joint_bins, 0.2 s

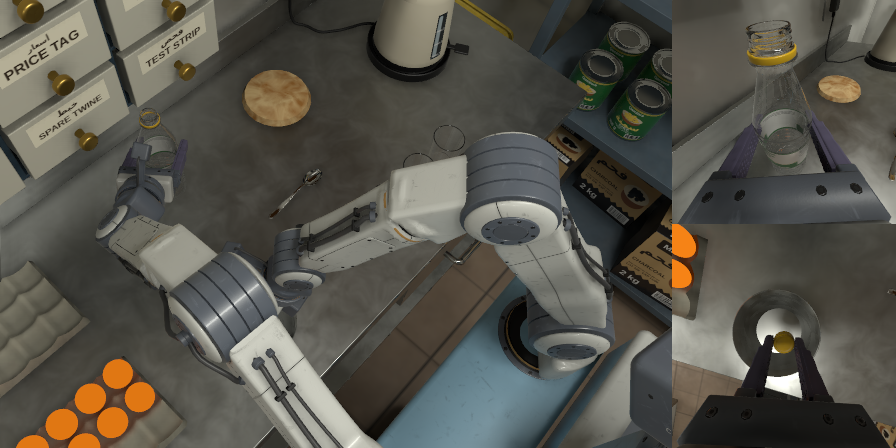R joints -36 26 120 -6 22 -151, 626 58 955, 20 10 -98, 21 -98 -6, 30. L joints -5 54 81 104 41 49, 942 -21 1008, 60 -68 -43, -75 -66 0, 61. Torso joints 731. Camera 365 294 1929, 26 -39 -88, -74 -67 8

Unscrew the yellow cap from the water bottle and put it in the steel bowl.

126 142 125 122 116 136 65 129 137 117 125 128 131 163 128
